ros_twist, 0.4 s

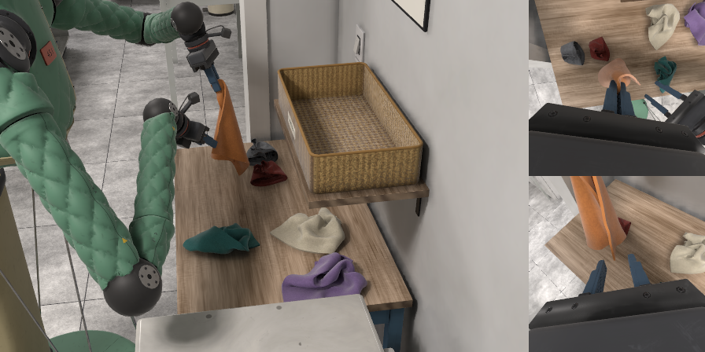R 505 65 1016, 52 51 -69, 75 -65 9, 39. L 551 182 1130, 32 -11 -94, -33 -94 0, 3. Base. Camera 495 -1550 1871, 9 85 -52, 99 -12 -3

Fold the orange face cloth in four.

right_twist: {linear: {x: 0.029, y: 0.058, z: -0.066}, angular: {x: 0.00, y: 0.01, z: 0.00}}
right_gripper: {position: 0.035}
left_twist: {linear: {x: 0.000, y: 0.001, z: 0.000}, angular: {x: 0.00, y: 0.00, z: 0.00}}
left_gripper: {position: 0.003}
cmd_vel: {linear: {x: 0.000, y: 0.000}, angular: {z: 0.000}}
